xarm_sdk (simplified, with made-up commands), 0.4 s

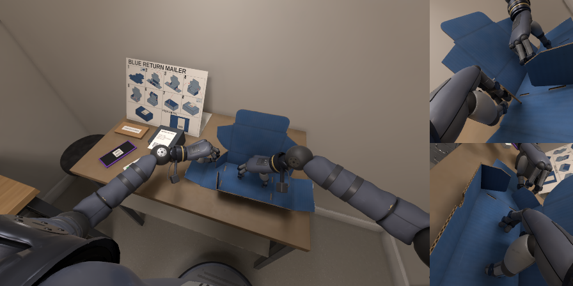R 483 -15 16, 1 0 -100, 17 99 0, 74, tips 16 0 124, 24 91 125, 7 87 124, -10 41 65, -21 40 58. L 522 143 37, 38 -47 -80, -42 68 -60, 0, tips 13 -38 121, 24 -48 125, 4 -50 126, -10 -42 57, -22 -41 52. Base. Head 17 49. Camera 120 24 615, 63 19 -75, 30 -96 0
right.set_servo_cartesian([482.9, -15.4, 16.3, 179.8, 0.6, 170.3])
right.set_gripper_position(654)
right.move_thumb(15.5, 0.5, 124.3)
right.move_index(24.0, 91.4, 124.9)
right.move_middle(6.5, 87.2, 124.3)
right.move_ring(-10.1, 40.6, 64.8)
right.move_little(-21.1, 39.6, 58.5)
left.set_servo_cartesian([521.7, 143.2, 36.8, -143.2, 3.5, -145.9])
left.set_gripper_position(0)
left.move_thumb(13.3, -38.2, 120.8)
left.move_index(24.3, -48.3, 125.1)
left.move_middle(4.5, -49.9, 125.8)
left.move_ring(-10.1, -42.1, 57.4)
left.move_little(-21.6, -41.0, 52.2)
base.move(0.0, 0.0, 0.0)
head.move(17.2, 48.8)

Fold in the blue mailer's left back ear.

right.set_servo_cartesian([481.0, -20.5, -2.3, 180.1, -0.2, 170.3])
right.set_gripper_position(629)
right.move_thumb(15.4, 3.7, 124.8)
right.move_index(23.9, 89.6, 125.1)
right.move_middle(6.4, 90.4, 125.5)
right.move_ring(-10.2, 40.6, 64.0)
right.move_little(-20.7, 39.6, 58.6)
left.set_servo_cartesian([519.8, 88.4, 38.1, -146.5, 7.4, -139.1])
left.move_thumb(17.0, -63.6, 109.3)
left.move_index(20.9, -37.6, 119.4)
left.move_middle(3.7, -37.3, 117.9)
left.move_ring(-10.0, -43.0, 56.6)
left.move_little(-21.5, -41.5, 51.2)
